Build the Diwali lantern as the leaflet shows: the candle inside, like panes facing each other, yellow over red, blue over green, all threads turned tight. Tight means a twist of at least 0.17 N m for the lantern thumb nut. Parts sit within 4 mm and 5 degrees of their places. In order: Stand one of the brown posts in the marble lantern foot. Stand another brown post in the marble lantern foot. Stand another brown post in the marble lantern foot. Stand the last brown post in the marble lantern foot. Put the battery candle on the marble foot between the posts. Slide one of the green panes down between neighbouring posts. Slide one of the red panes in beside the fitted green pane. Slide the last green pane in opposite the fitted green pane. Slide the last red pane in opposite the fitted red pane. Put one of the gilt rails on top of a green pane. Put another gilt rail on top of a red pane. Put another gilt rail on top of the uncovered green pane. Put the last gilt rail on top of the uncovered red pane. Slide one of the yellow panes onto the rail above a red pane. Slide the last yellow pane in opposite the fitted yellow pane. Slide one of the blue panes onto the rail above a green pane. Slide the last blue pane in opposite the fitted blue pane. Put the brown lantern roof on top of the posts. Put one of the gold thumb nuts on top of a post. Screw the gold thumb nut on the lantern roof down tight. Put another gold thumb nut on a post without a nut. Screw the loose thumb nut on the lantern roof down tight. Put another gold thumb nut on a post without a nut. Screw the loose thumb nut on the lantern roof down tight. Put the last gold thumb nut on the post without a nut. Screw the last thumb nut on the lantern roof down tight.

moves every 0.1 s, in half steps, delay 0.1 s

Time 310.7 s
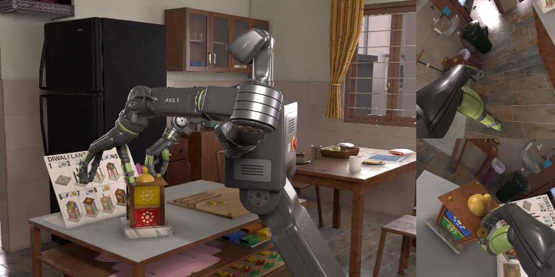C507 R451594707499600500411499454017t515531624i524564625m506562625r490541558l479540553e542530742 L440566538500600500595500469096t515512623i521394624m504394625r487393622l472396602e522518484

R503500500500568500500l500501499e505522504
R502498501500572500500t503512497m500495498r500501499l500501499
R500498503500576500500t503514496i498493498m500494498r499501499l500501499
R500498500500586500500
R501498498500596500500r500501500
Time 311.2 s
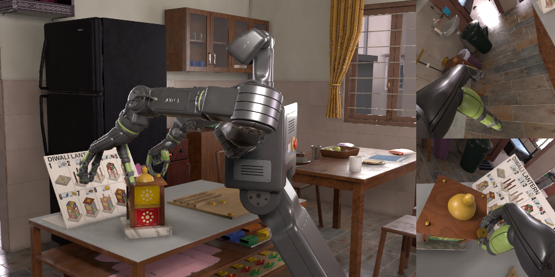C507 R451594707499600499401499517017t515531624i524564625m506562625r490542556l478541551e541532742 L440566538500600500595500469096t515512623i521394624m504394625r487393622l472396602e522518484

R500498500501604498500i499492498r500501500
R500498500501612498500
R500498500501616498500e391492453
R500500500501618498500
R503500500501618498500e409478442
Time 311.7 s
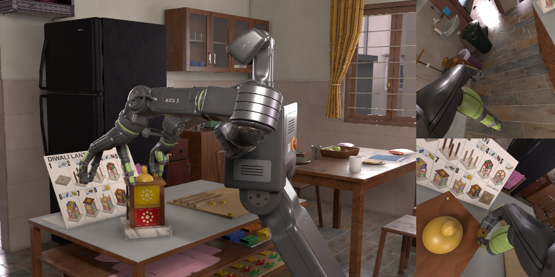C507 R451594706498600499459500591016t515531624i524564625m506562625r490543556l478542551e518530734 L439566538500600500595500469096t515512623i521394624m504394625r487393622l472396602e522518484

R506500499500618497500e419454434
R503500502501618498500e432450434
R502500504501618498500e447470444
R502498504498592499500t507514496m500494497e464492464
R503498502498546499500
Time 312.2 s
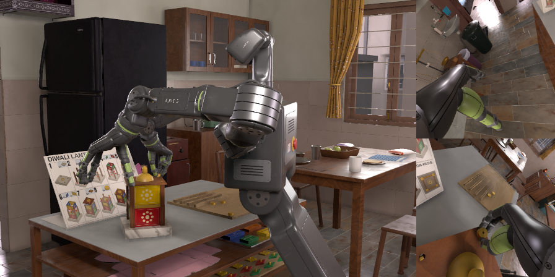C507 R451594706498600500562501578016t511532624i524563625m506562625r490543556l478542551e498522719 L439566538500600500595500469096t515512623i521394624m504394625r487393622l472396602e523518484

hold
hold
R504498501500500500500t509514496
hold
R502498501
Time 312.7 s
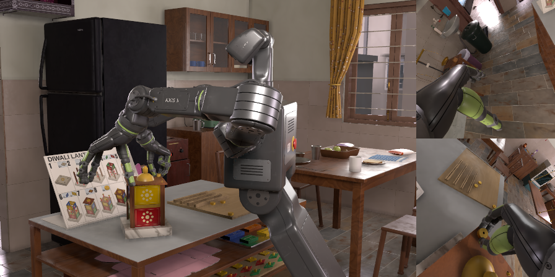C507 R451594706499600500576501565016t512532624i524563625m506563625r490543556l478542551e497522717 L440566538500600500595500469096t515512623i521394624m504394625r487393622l472396602e523518484

hold
hold
R503498502500490500500t505510497i498495498m500496498
R503498502500474500500t501503500i500499500m500499500
R505498504500438500500t499499500i500501500m500501500
